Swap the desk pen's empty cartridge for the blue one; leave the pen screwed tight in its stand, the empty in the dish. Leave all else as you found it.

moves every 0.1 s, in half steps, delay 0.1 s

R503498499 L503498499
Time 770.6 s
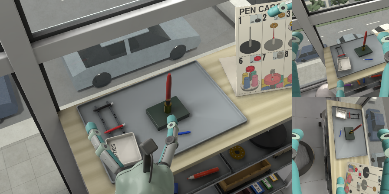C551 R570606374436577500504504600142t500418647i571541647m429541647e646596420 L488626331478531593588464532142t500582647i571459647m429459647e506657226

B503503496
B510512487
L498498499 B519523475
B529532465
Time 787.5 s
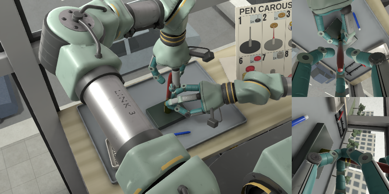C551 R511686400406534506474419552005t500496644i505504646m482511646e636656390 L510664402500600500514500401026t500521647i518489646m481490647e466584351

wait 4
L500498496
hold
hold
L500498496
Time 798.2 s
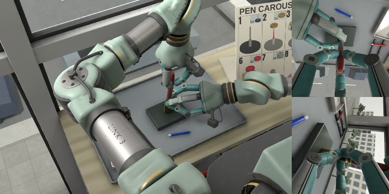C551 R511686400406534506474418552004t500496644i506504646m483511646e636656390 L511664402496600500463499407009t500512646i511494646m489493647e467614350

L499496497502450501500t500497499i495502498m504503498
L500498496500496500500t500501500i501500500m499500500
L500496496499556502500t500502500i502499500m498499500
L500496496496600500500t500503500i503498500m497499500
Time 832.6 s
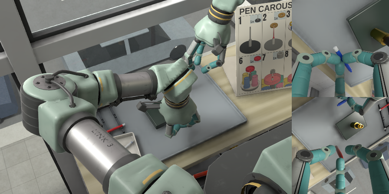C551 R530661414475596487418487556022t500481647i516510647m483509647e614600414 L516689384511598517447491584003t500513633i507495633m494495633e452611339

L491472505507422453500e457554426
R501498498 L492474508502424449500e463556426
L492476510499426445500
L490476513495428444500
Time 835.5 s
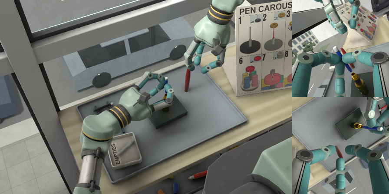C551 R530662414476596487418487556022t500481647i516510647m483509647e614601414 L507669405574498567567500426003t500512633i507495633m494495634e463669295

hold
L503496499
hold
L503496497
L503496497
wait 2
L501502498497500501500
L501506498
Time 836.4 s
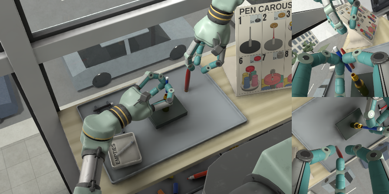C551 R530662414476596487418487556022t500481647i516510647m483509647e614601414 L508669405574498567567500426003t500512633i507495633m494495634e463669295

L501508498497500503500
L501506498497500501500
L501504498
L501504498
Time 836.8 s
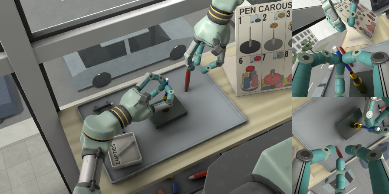C551 R530662414476596487418487556022t500481647i516510647m483509647e614601414 L508671406574500567567499426003t500512633i507495633m494495634e463669295

L501504498
L501504498
L501506498
L501508498
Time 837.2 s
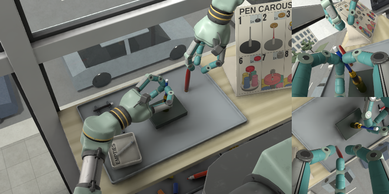C551 R530662414476596487418487556022t500481647i516510647m483509647e614601414 L508672406574500567567499426003t500512633i507495633m494495634e463669295

hold
hold
hold
L501508498t500486490i483511483m516511483
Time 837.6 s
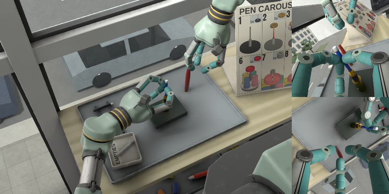C551 R530661414476596487418487556022t500481647i516510647m483509647e614601414 L507673406574500567567499426003t500512633i507495633m495495633e464669296

L501512498t500480484i476515473m523515473
L501516498i475515472m524516472
L501518498t500480484i476515472
L501518498
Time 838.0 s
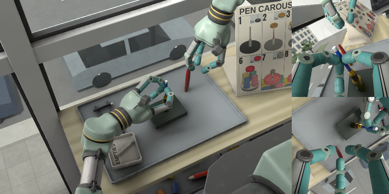C551 R530661414476596487418486556022t500481647i516510647m483509647e614601414 L508673406575500567567499425002t500512632i506495633m496495633e464670296

hold
hold
hold
hold
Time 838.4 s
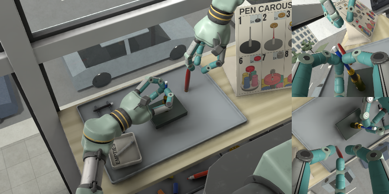C551 R530662414476596487418487556022t500481647i516510647m483509647e614601414 L508674406575500567567499425002t500512632i506495633m496495633e465670296

R498500506502502496500t500496500i504502500m497502500e485488500 L502506496
R493504517503504493500e471474501 L501504498m522515473
R485510535506508485500e447454497 L501500498t500481484i476515473
R480518548509510478500e419438492 L501498498t500481485i477515474m522515474
R479526552514514471500e400446487 Lt500489491i485510483m513510483
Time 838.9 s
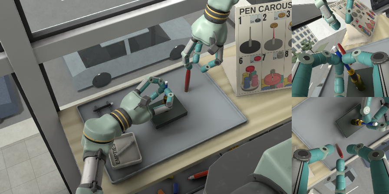C551 R529663417480597489419489557029t500477647i519512647m481511647e610596414 L508674406574500567567499426002t500512632i506495633m496495633e465669296

R482536544516514472500 Lt500503497i503500495m495500495
R490536524512512477500 Lt500515500i516492499m482492499
R498526510508508486500 Lt500517502i518491501m481491501
R502514501505504493500 L503498497t500515503i516491503m484492503
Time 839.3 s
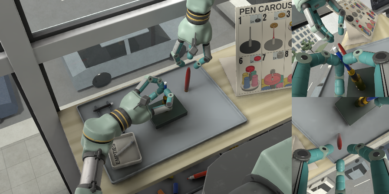C551 R525669426497600498423498564030t500477647i520512647m480511647e594590412 L507674406574500567567499426008t500516630i509494630m492494629e464670296

L503498497499500502500t500506501
L503500497496500505500t500501500
L504502500494500508500t500499500i501500500
L506506502491502511500e449454518
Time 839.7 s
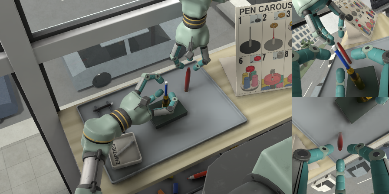C551 R525671427500600500424499565030t500477647i520512647m480511647e592590412 L508675405574502567567499426041t500529633i524486633m476486632e464669295

L504514502487502516500t500499500e420420525
L498518499483500519500e410400534
L499522497482500523500e421392543
L501526498479500526500e433386557
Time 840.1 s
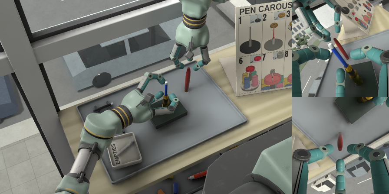C551 R525671427500600500424499565030t500477647i520512647m480511647e592590412 L508678406574514566566499425040t500528633i525486633m476486632e452657299

L499526497481500525500e454400554
L497526497484500517500e476434542
L502524496492500510500e494470526
L503520497496500505500
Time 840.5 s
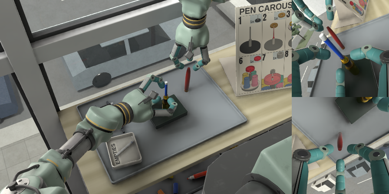C551 R525671427500600500424499565030t500477647i520512647m480511647e592590412 L507683406571531563567500426040t500528633i525486633m476486632e442639307

L503512497
L503504497
hold
hold
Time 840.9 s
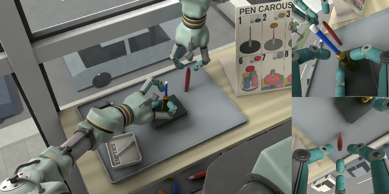C551 R525671426500600500424499565030t500477647i520512647m480511647e592590412 L507686406570534563567500426040t500528633i525486633m476486632e442639308

L503498499
hold
hold
R504498500
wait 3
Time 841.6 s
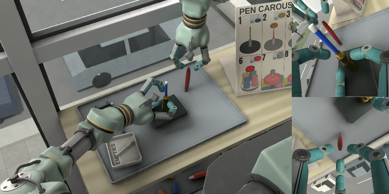C551 R525671427500600500424499565030t500477647i520512647m480511647e592590412 L507687406570534563567500426040t500528633i525486633m476486632e442639308

R503510497
R503522497
R503542499
R501552498
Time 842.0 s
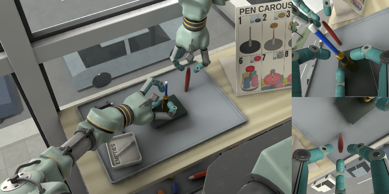C551 R526674427500600500424500565030t500477647i520512647m480511647e592592412 L507687406570534563567500426040t500528633i525486633m476486632e442639308

R501548498
R503536499t500504500i496498500m504498500
R503518499500500500500t500505500i496497500m505497500
Rt500505500i496497500
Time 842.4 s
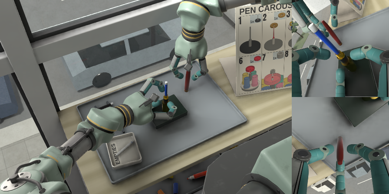C551 R525683427500600500424500565027t500479647i519511647m482511647e590598411 L507687406570534563567500426040t500528633i525486633m476486632e442639308

Rt500505500i496497500m505497500
Rt500505500i495497500m505497500
Rt500505500m505497500
Rt500505500i495497500m505497500
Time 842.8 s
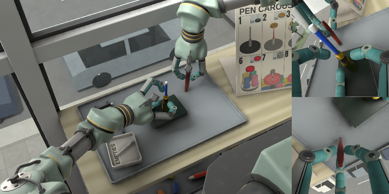C551 R525684427500600500424500565014t500485647i514508647m487507647e590599411 L507687406570534563567500426040t500528633i525486633m476486632e442639308

Rt500501499i498499499m502499499
R503498497t500506497i491495495m509495495
Rt500512493i484491489m516491489
R503496497t500516491i480488486m521488485
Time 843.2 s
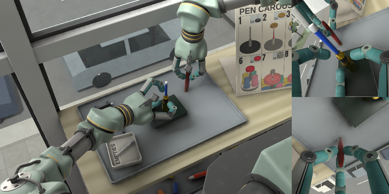C551 R525684427500600500424500565011t500486646i512507647m489506647e590598411 L507687406570534563567500426040t500528633i525486633m476486632e442639308

R503486499m520489486
R501474498500504500500i481489488m519489488
R500458496500522500500
R498444490500546500500
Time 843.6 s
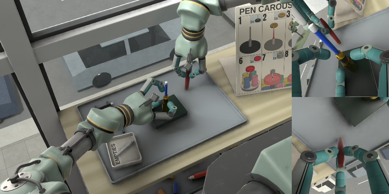C551 R525681427500600500425500566009t500487646i512506646m490506646e590597411 L507687406570534563567500426040t500528633i525486633m476486632e442639308

R496434488500574500500
R493428486500594500500
R493428486500606500500
R491426485500610500500
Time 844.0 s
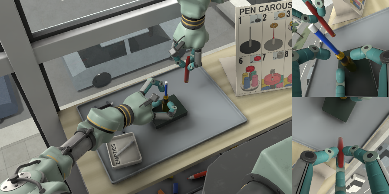C551 R524669425500600500465500594009t500487646i512506646m490506646e591591411 L507687406570534563567500426040t500528633i525486633m476486632e442639308

R491428485500610500500
R492428484500610500500
R492430484500610500500
R491434481500612500500
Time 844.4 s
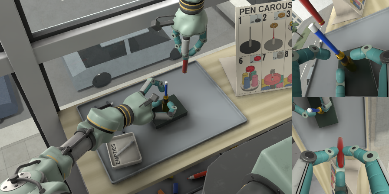C551 R522656422500600500536500593009t500487646i512506646m490506646e591584411 L507687406570534563567500426040t500528633i525486633m476486632e442639308

R486442477502612501500
R482452471502610501500e483492493
R476464464500610500500
R470476457500610500500
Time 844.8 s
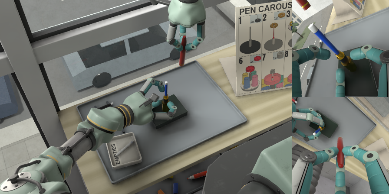C551 R519646418500600500588500547009t500487646i512506646m490506646e589579409 L507687406570534563567500426040t500528633i525486633m476486632e442639308

R464488451500612500500
R461496447502610501500
R463502448501602503500
R469504455501592503500
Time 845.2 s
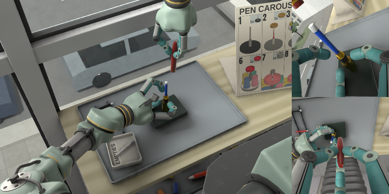C551 R511644409500600500597500477009t500487646i512506646m490506646e583580408 L507687406570534563567500426040t500528633i525486633m476486632e442639308

R483508469499570502500
R492510484500548500500
R500508496500524500500
R503502499500510500500
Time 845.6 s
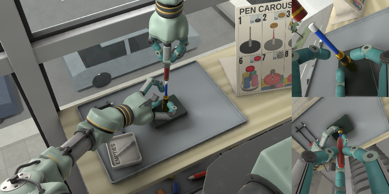C551 R507646404500600500579500439009t500487646i512506646m490506646e578583406 L507687406570534563567500426040t500528633i525486633m476486632e442639308

R504498500
hold
hold
R502500496498500499500 L503496499
R502504496496500498500 L502496501
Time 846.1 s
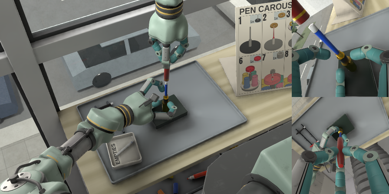C551 R507646404500600500578500438009t500487646i512506646m490506646e578584406 L507687406570534563567500426040t500528633i525486633m476486632e442639308

R502508496496500498500 L503496503
R503514499 L503496503e502492516
R503524499m518488488 L503496503
R503536499 Lt500496500i496502500m503502500
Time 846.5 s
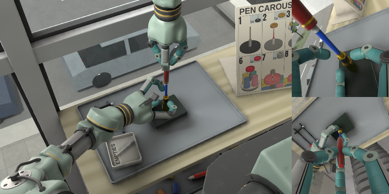C551 R507649404501600498578498438009t500487646i512506646m490506646e577585406 L507686406570534563567500426040t500528633i525486633m476486632e442638309

R503546497 Lt500495500i495502500m504502500
R505552498 L503498499t500495500i495502500m504502500
R505546498 Lt500496500i495503500m504502500e502494512
R504534500500492500500 Lt500497500i496503500m504502500
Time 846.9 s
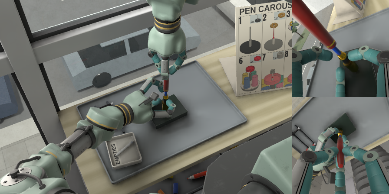C551 R507658404501600498578498438009t500487646i512506646m490505646e577591407 L507686407570534563567500426031t500523633i520488633m479488632e442637310

R503518499500452500500 Lt500502500i496503500m504502500
R503508499500406500500 Li495503500m504502500
R503500499500374500500 Li495502500m504503500
R503498499500366500500e487486495 Li495502500m504503500
